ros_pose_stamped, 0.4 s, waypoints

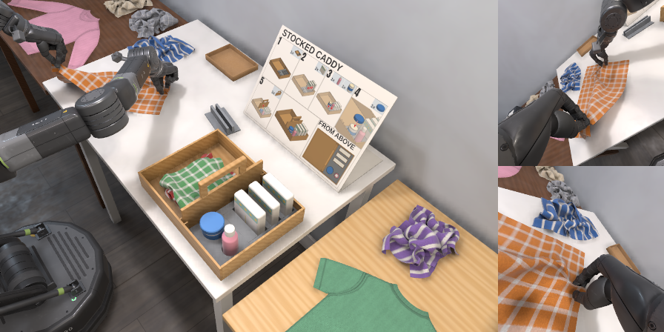R 658 -48 866, 1 1 -100, 82 57 2, 5, tips 14 33 125, 24 51 126, 6 56 125, -10 40 66, -21 39 60. L 397 100 1002, 0 0 -100, -100 0 0, 0, tips 13 -43 124, 22 -42 123, 6 -51 127, -10 -43 56, -22 -42 51. Base. Camera 148 -1125 1805, 42 50 -76, 78 -63 1
right_pose: {position: {x: 0.6580, y: -0.0479, z: 0.8659}, orientation: {x: 0.465, y: 0.885, z: 0.007, w: 0.003}}
right_gripper: {position: 0.0053}
right_thumb: {thumb_x: 0.0144, thumb_y: 0.0333, thumb_z: 0.1249}
right_index: {index_x: 0.0237, index_y: 0.0510, index_z: 0.1259}
right_middle: {middle_x: 0.0063, middle_y: 0.0562, middle_z: 0.1251}
right_ring: {ring_x: -0.0099, ring_y: 0.0402, ring_z: 0.0659}
right_little: {little_x: -0.0210, little_y: 0.0387, little_z: 0.0597}
left_pose: {position: {x: 0.3969, y: 0.1002, z: 1.0024}, orientation: {x: 0.706, y: -0.708, z: -0.002, w: 0.001}}
left_gripper: {position: 0.0000}
left_thumb: {thumb_x: 0.0132, thumb_y: -0.0431, thumb_z: 0.1241}
left_index: {index_x: 0.0221, index_y: -0.0422, index_z: 0.1228}
left_middle: {middle_x: 0.0059, middle_y: -0.0505, middle_z: 0.1267}
left_ring: {ring_x: -0.0098, ring_y: -0.0426, ring_z: 0.0558}
left_little: {little_x: -0.0218, little_y: -0.0416, little_z: 0.0511}
base: {forward: 0.0000, left: 0.0000, turn_left: 0.000}

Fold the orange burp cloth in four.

right_pose: {position: {x: 0.6581, y: -0.0482, z: 0.8634}, orientation: {x: 0.465, y: 0.885, z: 0.008, w: 0.003}}
right_gripper: {position: 0.0000}
right_thumb: {thumb_x: 0.0148, thumb_y: 0.0370, thumb_z: 0.1249}
right_index: {index_x: 0.0242, index_y: 0.0467, index_z: 0.1241}
right_middle: {middle_x: 0.0063, middle_y: 0.0482, middle_z: 0.1253}
right_ring: {ring_x: -0.0100, ring_y: 0.0403, ring_z: 0.0659}
right_little: {little_x: -0.0207, little_y: 0.0386, little_z: 0.0596}
left_pose: {position: {x: 0.3972, y: 0.1002, z: 1.0023}, orientation: {x: 0.706, y: -0.709, z: -0.002, w: 0.001}}
left_gripper: {position: 0.0004}
left_thumb: {thumb_x: 0.0206, thumb_y: -0.0795, thumb_z: 0.1028}
left_index: {index_x: 0.0176, index_y: -0.0306, index_z: 0.1165}
left_middle: {middle_x: 0.0039, middle_y: -0.0290, middle_z: 0.1132}
left_ring: {ring_x: -0.0098, ring_y: -0.0425, ring_z: 0.0556}
left_little: {little_x: -0.0214, little_y: -0.0416, little_z: 0.0511}
base: {forward: 0.0000, left: -0.0001, turn_left: 0.000}
